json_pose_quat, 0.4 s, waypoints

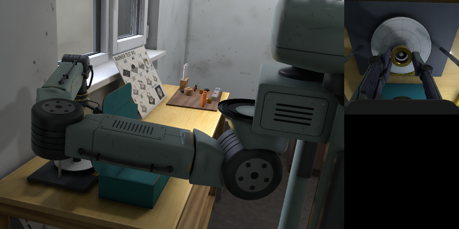R 721 -250 73, 0 1 -100, 2 -100 -1, 39. Base. Camera 235 622 521, 21 -92 -32, -97 -25 7
{"arm": {"position": [0.721, -0.250, 0.073], "rotation": [0.003, -1.000, -0.008, 0.001], "gripper": 0.039}, "base": [0.000, 0.000, 0.000]}

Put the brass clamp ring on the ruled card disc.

{"arm": {"position": [0.721, -0.249, 0.062], "gripper": 0.027}}
